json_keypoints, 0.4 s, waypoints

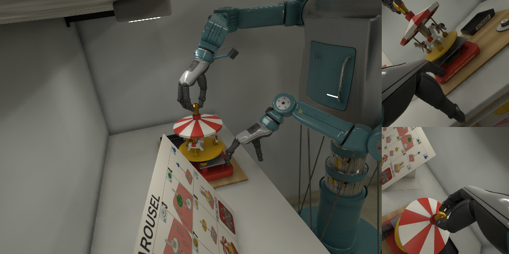R 563 -29 1045, 0 -1 -100, 95 32 -1, 18, tips 16 30 124, 24 63 125, 5 63 125. L 430 23 838, 15 0 -99, -99 0 -15, 96, tips 15 12 123, 23 -106 124, 6 -106 125. Base. Camera 700 712 1338, -14 -89 -44, -97 21 -13
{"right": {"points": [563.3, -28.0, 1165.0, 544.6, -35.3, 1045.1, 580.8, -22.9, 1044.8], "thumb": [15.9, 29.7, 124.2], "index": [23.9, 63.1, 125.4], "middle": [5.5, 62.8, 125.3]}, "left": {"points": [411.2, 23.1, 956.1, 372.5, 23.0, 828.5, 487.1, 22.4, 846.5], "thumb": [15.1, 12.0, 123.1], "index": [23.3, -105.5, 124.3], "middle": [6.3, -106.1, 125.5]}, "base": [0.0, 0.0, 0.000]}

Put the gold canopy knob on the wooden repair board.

{"right": {"points": [564.3, -28.9, 1166.0, 557.9, -39.4, 1046.1, 569.4, -18.9, 1046.0], "thumb": [15.9, 43.7, 119.9], "index": [22.6, 55.1, 123.0], "middle": [5.5, 55.9, 122.7]}, "left": {"points": [413.1, 23.5, 953.2, 371.7, 23.4, 826.6, 486.7, 23.4, 842.1], "index": [22.7, -105.7, 124.2], "middle": [6.8, -102.4, 126.2]}, "base": [-0.4, -0.5, 0.000]}
